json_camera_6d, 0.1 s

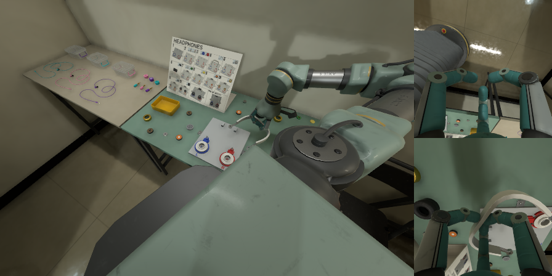R 244 -56 636, 0 57 82, -87 41 -28, 3, tips 0 -14 132, 5 5 131, -6 5 131. L -471 295 261, 0 57 82, -96 23 -16, 22, tips 0 19 133, 17 -10 132, -17 -9 133. Base. Head -41 55. Camera 582, 0 -57 -82
{"right": {"position": [0.244, -0.056, 0.636], "rotation": [0.494, 0.716, -0.494, -0.870, 0.408, -0.278], "gripper": 0.003, "thumb": [0.000, -0.014, 0.132], "index": [0.005, 0.005, 0.131], "middle": [-0.006, 0.005, 0.131]}, "left": {"position": [-0.471, 0.295, 0.261], "rotation": [0.276, 0.792, -0.545, -0.961, 0.227, -0.157], "gripper": 0.022, "thumb": [0.000, 0.019, 0.133], "index": [0.017, -0.010, 0.132], "middle": [-0.017, -0.009, 0.133]}, "base": [0.000, 0.000, 0.000], "head": [-0.718, 0.967]}

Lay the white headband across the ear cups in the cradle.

{"right": {"position": [0.178, -0.074, 0.658], "rotation": [0.721, 0.573, -0.391, -0.693, 0.591, -0.413], "gripper": 0.001, "thumb": [0.000, 0.001, 0.121], "index": [-0.011, -0.007, 0.115], "middle": [0.010, -0.005, 0.115]}, "left": {"position": [-0.471, 0.295, 0.261], "rotation": [0.276, 0.792, -0.545, -0.961, 0.227, -0.156], "gripper": 0.022, "thumb": [0.000, 0.018, 0.133], "index": [0.017, -0.010, 0.132], "middle": [-0.016, -0.009, 0.133]}, "base": [0.000, 0.000, 0.000], "head": [-0.716, 0.967]}
